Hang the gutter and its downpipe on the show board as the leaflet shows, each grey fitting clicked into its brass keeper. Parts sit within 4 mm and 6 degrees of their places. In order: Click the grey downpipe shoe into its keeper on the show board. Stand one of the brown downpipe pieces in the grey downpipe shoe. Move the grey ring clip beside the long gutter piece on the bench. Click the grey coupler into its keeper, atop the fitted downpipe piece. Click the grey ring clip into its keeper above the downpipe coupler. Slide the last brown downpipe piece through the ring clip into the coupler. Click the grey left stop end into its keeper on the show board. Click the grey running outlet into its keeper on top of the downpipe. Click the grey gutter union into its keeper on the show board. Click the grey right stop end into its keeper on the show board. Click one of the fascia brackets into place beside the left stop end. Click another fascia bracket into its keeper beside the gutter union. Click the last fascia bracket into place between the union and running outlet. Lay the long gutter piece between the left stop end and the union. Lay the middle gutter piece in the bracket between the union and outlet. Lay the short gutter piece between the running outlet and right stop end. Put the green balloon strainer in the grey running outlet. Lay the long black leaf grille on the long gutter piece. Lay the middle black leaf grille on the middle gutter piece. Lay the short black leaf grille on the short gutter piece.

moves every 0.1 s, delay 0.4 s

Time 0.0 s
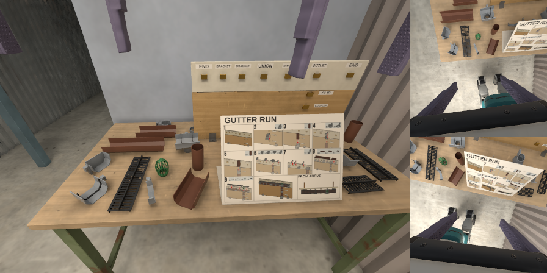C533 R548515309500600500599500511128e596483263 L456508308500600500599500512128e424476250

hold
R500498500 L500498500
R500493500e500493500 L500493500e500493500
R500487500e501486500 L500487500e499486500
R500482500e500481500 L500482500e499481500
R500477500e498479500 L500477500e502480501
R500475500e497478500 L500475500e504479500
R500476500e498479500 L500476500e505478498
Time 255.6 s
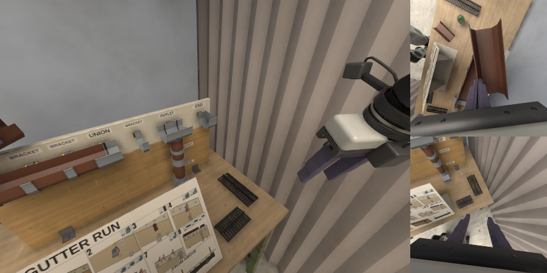C533 R560570313496594534599500511051e628534266 L384555322497599515408491539001e374518244

B481500493
B467500489
B456501485
B447501482
B442501480
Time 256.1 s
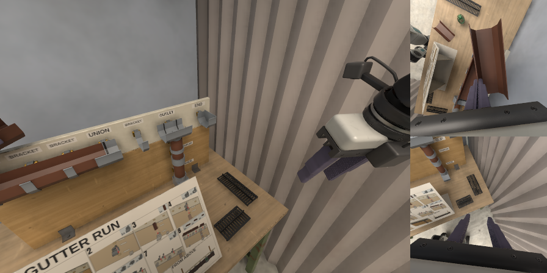C533 R560570313496594534599500511051e628533266 L384555322497599515408491539001e374518244

B439501480
R501500499 L501499499 B440501480
B444501481
R499500501 B451501483
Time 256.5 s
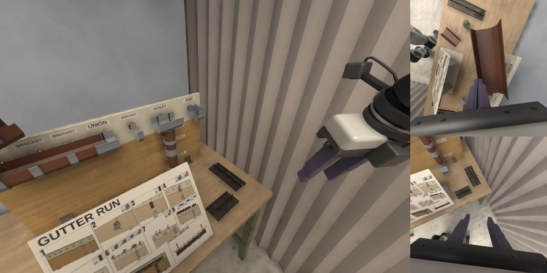C533 R560570313496594534599500511051e627533270 L384555322497599515408491539001e373518246

B461501486
B473500490
L499501502 B486500495
B500500495
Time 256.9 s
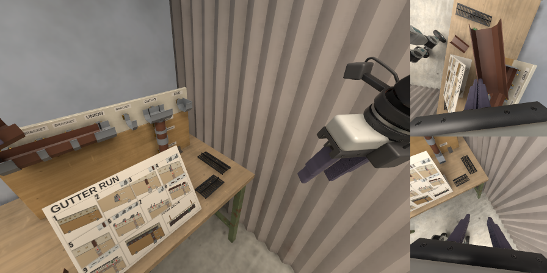C533 R560570313496594535599500511051e628534266 L384555322497599515408491539001e374518244

B514500485
B527499468
R502502502 L502500503 B538498453
B547498442
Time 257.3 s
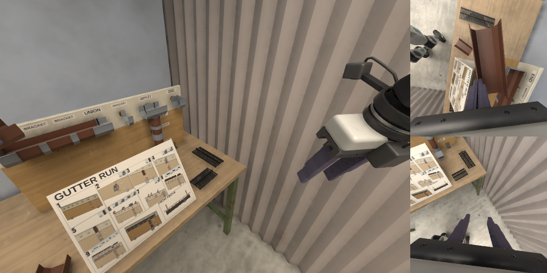C533 R560570314496594535599500511051e628534266 L384555322497599516408491539001e373518244

R501501500 L502500502 B552497435
R500500500 B553497433
B550497437
B544497445
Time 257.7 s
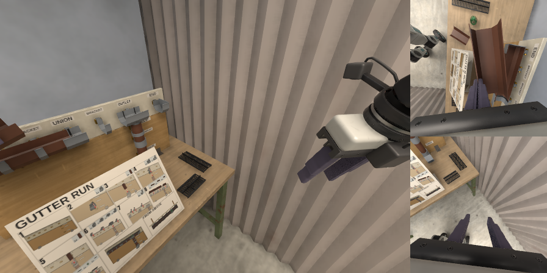C533 R560570313496594535599500511051e627534266 L384555322497599515408491539001e373518238

B535498456
L499499498 B523499471
B509500488
R499499498 L498498496
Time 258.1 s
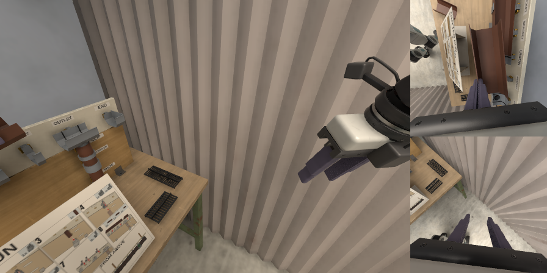C533 R560570313496594534599500511051e629534265 L384555322497599515408491539001e374518244

hold
hold
hold
R500500501
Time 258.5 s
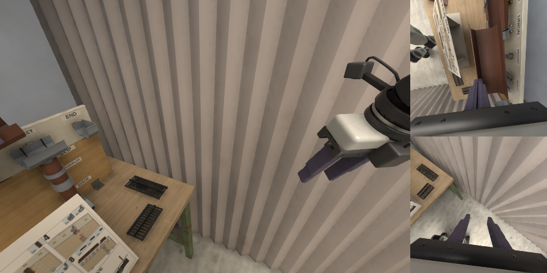C533 R560570313496594534599500511051e628534265 L384555322497599515408491539001e374518244

hold
hold
R500500500
hold
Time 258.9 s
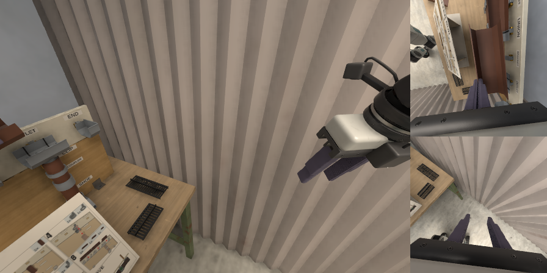C533 R560570313496594534599500511051e628534265 L384555322497599515408491539001e374518244

L499500500
L493502504497500500500
L486504509494500500500
L478507515492500500500
L472510518490500500500
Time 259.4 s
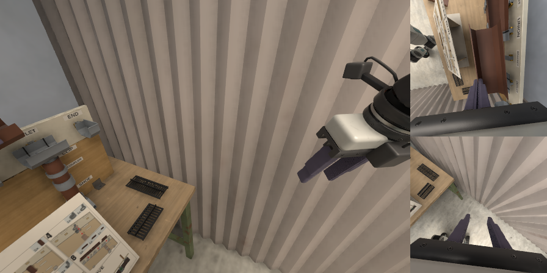C533 R560570313496594534599500511051e628534266 L384555322497599515408491539001e374518244

L473515516490500501500
L479520513492500501500
L486522508495500501500
L492521504
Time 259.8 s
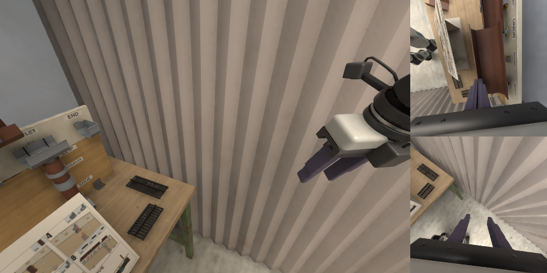C533 R560570313496594534599500511051e628534266 L378557326497600507408495539001e378517251

L496514502499500501500
L499508501
L501504501
hold
